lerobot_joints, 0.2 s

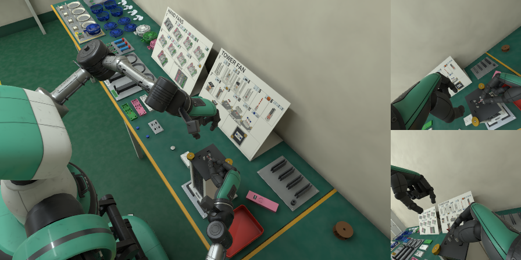R joints 11 79 -15 126 143 -11 0, 469 -138 282, 9 95 -29, 98 -2 22, 0, tips 15 41 125, 16 53 126, 6 44 64, -10 41 57, -21 40 52. L joints 117 11 -80 92 73 -97 78, 477 -82 373, 0 0 -100, -100 1 0, 21, tips 15 -22 124, 15 -72 125, 6 -43 74, -10 -40 66, -22 -39 59. Torso joints 246. Base. Camera 214 -474 985, 31 53 -79, 84 -55 -4
{"right_j1.pos": 11.2, "right_j2.pos": 78.5, "right_j3.pos": -15.2, "right_j4.pos": 126.0, "right_j5.pos": 143.4, "right_j6.pos": -11.2, "right_j7.pos": -0.2, "right_grip.pos": 0, "right_thumb_x.pos": 15.4, "right_thumb_y.pos": 40.9, "right_thumb_z.pos": 124.6, "right_index_x.pos": 16.4, "right_index_y.pos": 52.5, "right_index_z.pos": 125.6, "right_middle_x.pos": 6.5, "right_middle_y.pos": 43.6, "right_middle_z.pos": 64.3, "right_ring_x.pos": -9.9, "right_ring_y.pos": 40.7, "right_ring_z.pos": 57.1, "right_little_x.pos": -21.4, "right_little_y.pos": 40.5, "right_little_z.pos": 51.8, "left_j1.pos": 116.9, "left_j2.pos": 11.1, "left_j3.pos": -80.3, "left_j4.pos": 92.4, "left_j5.pos": 73.4, "left_j6.pos": -96.5, "left_j7.pos": 78.5, "left_grip.pos": 22, "left_thumb_x.pos": 15.2, "left_thumb_y.pos": -21.8, "left_thumb_z.pos": 124.1, "left_index_x.pos": 15.2, "left_index_y.pos": -72.3, "left_index_z.pos": 125.0, "left_middle_x.pos": 6.3, "left_middle_y.pos": -43.2, "left_middle_z.pos": 74.2, "left_ring_x.pos": -9.7, "left_ring_y.pos": -40.1, "left_ring_z.pos": 66.1, "left_little_x.pos": -21.5, "left_little_y.pos": -39.3, "left_little_z.pos": 59.5, "t1.pos": 246.4, "forward.pos": 0.0, "left.pos": 0.0, "turn_left.pos": 0.0}

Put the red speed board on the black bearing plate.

{"right_j1.pos": 28.0, "right_j2.pos": 82.7, "right_j3.pos": -29.5, "right_j4.pos": 125.7, "right_j5.pos": 131.9, "right_j6.pos": -13.7, "right_j7.pos": 22.8, "right_grip.pos": 0, "right_thumb_x.pos": 17.9, "right_thumb_y.pos": 51.3, "right_thumb_z.pos": 121.3, "right_index_x.pos": 18.5, "right_index_y.pos": 42.8, "right_index_z.pos": 121.7, "right_middle_x.pos": 6.5, "right_middle_y.pos": 43.6, "right_middle_z.pos": 64.2, "right_ring_x.pos": -9.9, "right_ring_y.pos": 40.9, "right_ring_z.pos": 57.6, "right_little_x.pos": -21.0, "right_little_y.pos": 40.5, "right_little_z.pos": 51.7, "left_j1.pos": 117.0, "left_j2.pos": 11.0, "left_j3.pos": -80.2, "left_j4.pos": 92.3, "left_j5.pos": 73.4, "left_j6.pos": -96.6, "left_j7.pos": 78.5, "left_grip.pos": 22, "left_thumb_x.pos": 15.3, "left_thumb_y.pos": -22.5, "left_thumb_z.pos": 124.0, "left_index_x.pos": 15.1, "left_index_y.pos": -72.0, "left_index_z.pos": 125.0, "left_middle_x.pos": 5.9, "left_middle_y.pos": -43.6, "left_middle_z.pos": 73.5, "left_ring_x.pos": -9.8, "left_ring_y.pos": -40.3, "left_ring_z.pos": 66.0, "left_little_x.pos": -21.1, "left_little_y.pos": -38.7, "left_little_z.pos": 58.6, "t1.pos": 245.9, "forward.pos": 0.0, "left.pos": 0.0, "turn_left.pos": 0.0}
